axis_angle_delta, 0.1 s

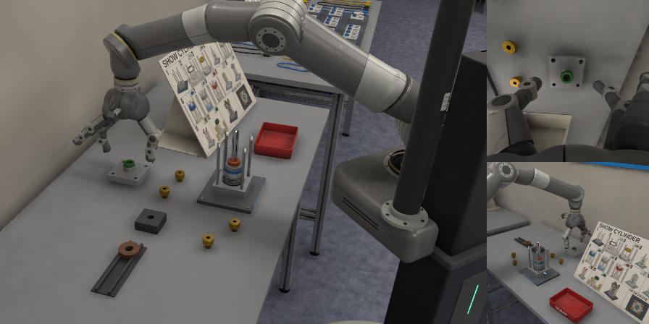R 570 487 84, 2 2 -100, 72 70 3, 98, tips 0 -62 176, 30 125 157, 0 60 178, -30 122 159. Base. Camera -653 909 824, 72 -46 -51, -51 -86 6

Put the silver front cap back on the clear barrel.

position: 0.0 0.0 -1.8; gripper: 9.9; thumb: 0.0 -0.1 0.0; index: 0.0 0.0 0.0; middle: 0.0 0.0 0.0; ring: 0.0 0.3 -0.3
base: 0.0 0.0 0.0
